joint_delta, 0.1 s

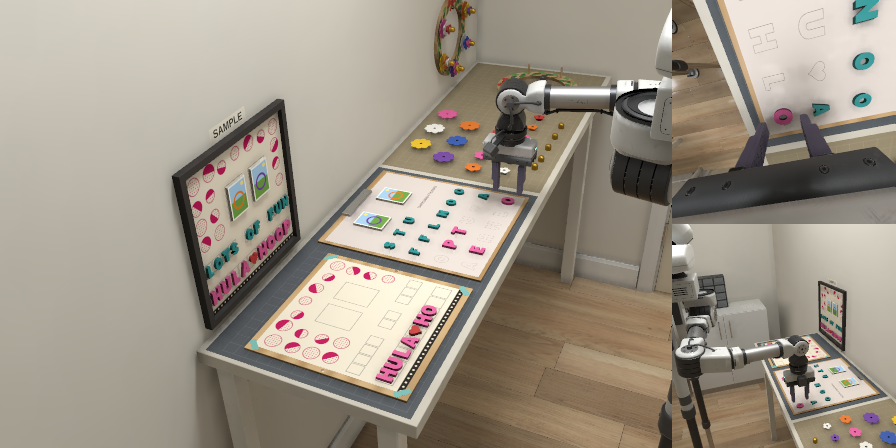R joints 101 85 -96 110 -97 87 -81, 566 -331 43, 0 0 -100, 100 2 0, 44. Torso joints 655. Base. Camera 135 1134 929, 44 -72 -54, -87 -48 -7

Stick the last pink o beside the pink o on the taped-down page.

R499495492498492494499500 B500500500
